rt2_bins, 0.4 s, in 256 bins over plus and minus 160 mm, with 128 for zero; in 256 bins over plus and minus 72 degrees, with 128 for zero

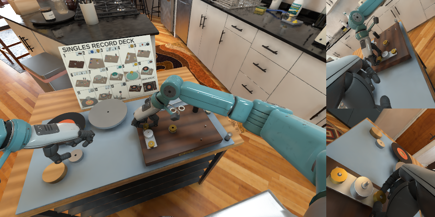R 486 -60 60, 0 -1 -100, 24 97 -1, 10, tips 17 29 106, 18 64 107, 6 43 69. L 387 151 174, 1 0 -100, -42 91 0, 19, tips 17 -23 106, 17 -70 108, 6 -44 74. Base. Head -18 49. Camera 142 -24 561, 63 -20 -75, -30 -95 0

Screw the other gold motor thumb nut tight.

0 128 127 129 128 128 87 233 127 120 131 126 136 131 128 128 128 128 128 128 128 128 128 205 128 128 128 128 128 128 128 128 128 128 128 128 128 128
